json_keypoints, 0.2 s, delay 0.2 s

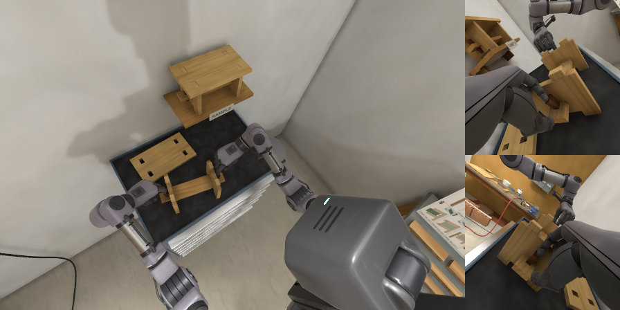R 532 -184 104, 6 33 -94, 18 93 33, 17, tips 15 25 124, 22 69 125, 5 44 74, -11 40 66, -27 38 59. L 625 77 105, 2 -32 -95, -3 95 -32, 17, tips 15 -24 124, 22 -70 126, 5 -44 74, -11 -40 66, -27 -38 59. Base. Camera 298 130 1001, 25 -40 -88, -71 -70 11
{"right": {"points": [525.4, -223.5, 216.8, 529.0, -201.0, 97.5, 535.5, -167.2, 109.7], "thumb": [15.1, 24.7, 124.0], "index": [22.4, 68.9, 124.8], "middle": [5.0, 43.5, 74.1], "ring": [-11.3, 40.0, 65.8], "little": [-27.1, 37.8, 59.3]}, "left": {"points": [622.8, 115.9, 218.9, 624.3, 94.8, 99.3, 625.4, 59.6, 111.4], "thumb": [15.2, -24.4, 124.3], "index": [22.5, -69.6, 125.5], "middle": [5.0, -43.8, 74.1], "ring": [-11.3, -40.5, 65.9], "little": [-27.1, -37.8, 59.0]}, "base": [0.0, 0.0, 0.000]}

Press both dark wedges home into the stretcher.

{"right": {"points": [523.6, -219.1, 211.8, 526.5, -199.0, 92.3, 532.9, -166.6, 103.0], "thumb": [14.8, 25.0, 123.9], "index": [22.4, 64.8, 125.8], "middle": [5.0, 43.3, 73.7], "ring": [-11.4, 40.0, 65.9], "little": [-27.1, 37.8, 59.4]}, "left": {"points": [620.1, 112.5, 212.3, 621.1, 87.6, 94.4, 621.9, 67.3, 100.7], "thumb": [15.3, -24.4, 124.3], "index": [21.5, -60.0, 123.8], "middle": [5.0, -43.8, 74.2], "ring": [-11.4, -40.5, 66.0], "little": [-27.5, -38.2, 58.3]}, "base": [0.0, -0.1, 0.000]}
